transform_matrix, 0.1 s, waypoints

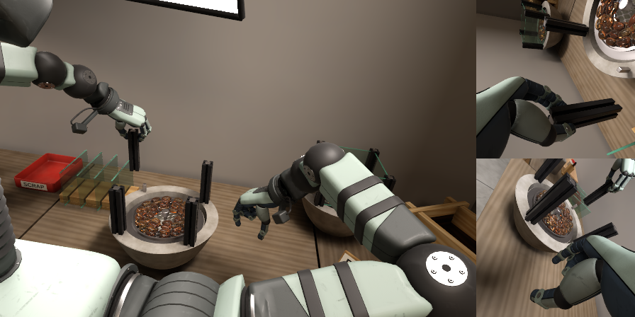R 393 -283 1018, 0 0 -100, 51 86 0, 30, tips 13 10 105, 12 69 105, 5 36 62, -8 34 55. L 583 41 1100, 49 11 -86, -24 97 -1, 19, tips 13 -21 105, 20 -52 105, 6 -53 105, -8 -36 47. Base. Camera -181 -263 1490, 88 4 -47, 10 -99 11
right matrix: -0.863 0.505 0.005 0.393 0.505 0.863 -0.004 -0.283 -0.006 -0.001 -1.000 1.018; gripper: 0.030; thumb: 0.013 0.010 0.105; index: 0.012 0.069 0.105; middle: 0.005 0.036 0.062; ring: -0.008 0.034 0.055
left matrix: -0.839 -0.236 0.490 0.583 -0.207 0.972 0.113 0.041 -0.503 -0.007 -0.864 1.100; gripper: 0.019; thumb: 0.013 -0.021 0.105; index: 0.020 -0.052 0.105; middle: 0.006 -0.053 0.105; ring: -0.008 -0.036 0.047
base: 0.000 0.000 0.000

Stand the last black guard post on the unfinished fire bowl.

right matrix: -0.867 0.499 0.008 0.393 0.499 0.867 -0.003 -0.283 -0.009 0.001 -1.000 1.018; middle: 0.005 0.036 0.061
left matrix: -0.866 -0.030 0.499 0.537 -0.030 1.000 0.008 0.000 -0.499 -0.008 -0.866 1.101; gripper: 0.004; thumb: 0.014 -0.037 0.100; index: 0.019 -0.045 0.104; middle: 0.005 -0.045 0.102; ring: -0.008 -0.035 0.048
